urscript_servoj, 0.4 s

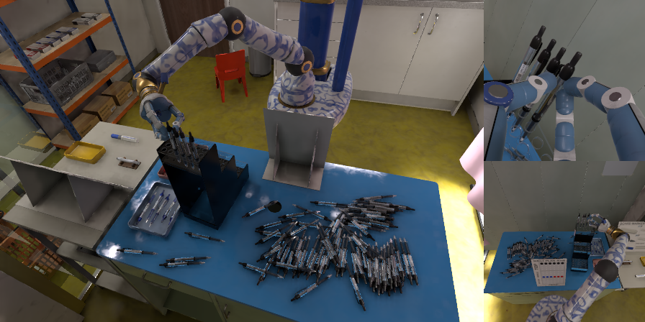R joints 42 47 8 66 85 83 -24, 684 -164 407, 65 76 -1, 76 -65 2, 6, tips 0 -17 147, 6 4 147, -6 4 146. Torso joints 540. Base. Camera 1076 251 858, -60 -33 -73, -41 91 -7
servoj([0.7343, 0.8181, 0.1442, 1.1597, 1.4891, 1.4573, -0.4238])
rq_move(245)
set_thumb([0.000, -0.017, 0.147])
set_index([0.006, 0.004, 0.147])
set_middle([-0.006, 0.004, 0.146])
set_torso([0.540])
set_base([0.000, 0.000, 0.0000])

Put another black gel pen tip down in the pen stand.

servoj([0.7349, 0.8264, 0.1444, 1.1650, 1.4876, 1.4564, -0.4370])
rq_move(255)
set_thumb([0.000, -0.010, 0.144])
set_index([-0.001, 0.000, 0.143])
set_middle([0.000, 0.000, 0.143])
set_base([0.000, 0.000, -0.0001])
